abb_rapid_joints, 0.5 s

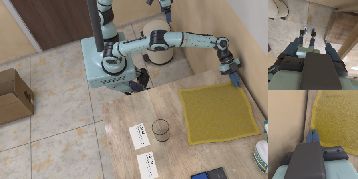R joints 22 41 8 56 -68 58 85, 499 -551 23, 15 -65 -74, -97 -22 0, 4. L joints -51 23 -6 86 -18 81 48, 292 -58 167, 0 0 -100, 0 -100 0, 94. Torso joints 278. Camera 19 -1342 1267, -2 61 -79, 95 -23 -19
T_ROB_R: MoveAbsJ [21.9,40.8,7.9,56.5,-68.3,58.4,85.2], vmax, fine, tool0;
T_ROB_R: g_MoveTo 4.0;
T_ROB_L: MoveAbsJ [-51.1,22.5,-5.7,85.8,-18.1,80.6,48.4], vmax, fine, tool0;
T_ROB_L: g_MoveTo 94.0;
Set_torso [278.3];

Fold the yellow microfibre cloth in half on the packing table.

T_ROB_R: MoveAbsJ [21.9,27.9,9.0,61.1,-59.2,69.7,84.9], vmax, fine, tool0;
T_ROB_R: g_MoveTo 2.5;
